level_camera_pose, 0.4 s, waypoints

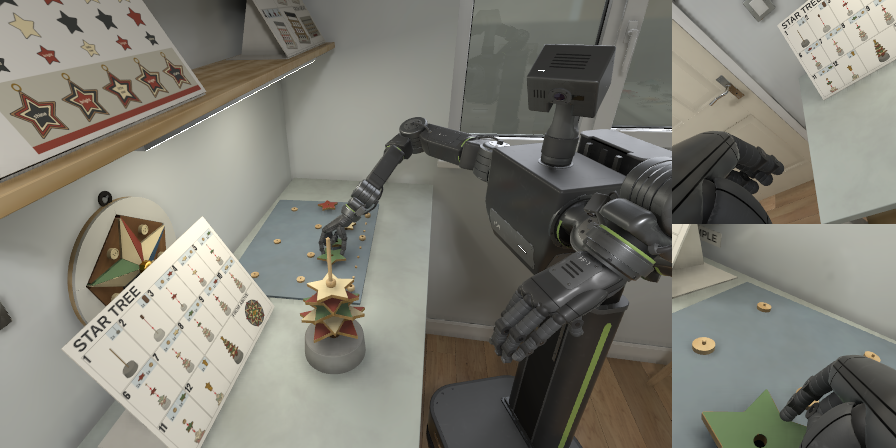R -42 671 1012, -5 91 -40, -99 0 13, 28, tips 13 11 104, 12 67 105, 5 37 55, -8 33 49, -18 33 45. L 222 359 346, 0 100 0, 99 0 15, 81, tips 13 10 103, 18 -89 104, 3 -90 105, -11 -90 102, -24 -88 86. Base. Camera 704, -2 49 87, 100 5 0
R490668503495591460401500513028t500500500i500500500m500500500r500500500l500500500 L556590336500600500599500515081t500500500i500500500m500500500r500500500l500500500 B500500500

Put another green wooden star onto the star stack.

R490648495496591459401500511014t500515498i502483497m500501498r499501498l500500499
